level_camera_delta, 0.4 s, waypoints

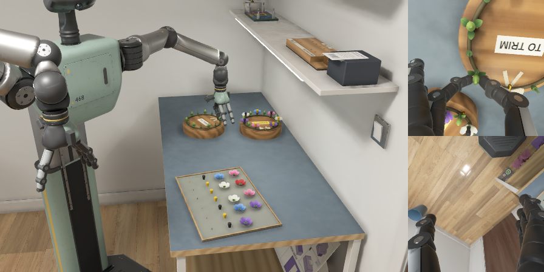R -360 551 896, 0 100 0, 60 0 80, 126, tips 0 -75 145, 23 74 147, 0 74 147, -23 74 147. L 79 853 1931, 0 100 0, -51 0 86, 7, tips 0 13 144, 23 -85 143, 0 -12 146, -23 -87 142. Base. Camera 944, 0 45 89, 100 1 0

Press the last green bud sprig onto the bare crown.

R500500500500500500500 L500504501500500500493t500493497i500500500m500512495r500500500 B500500500
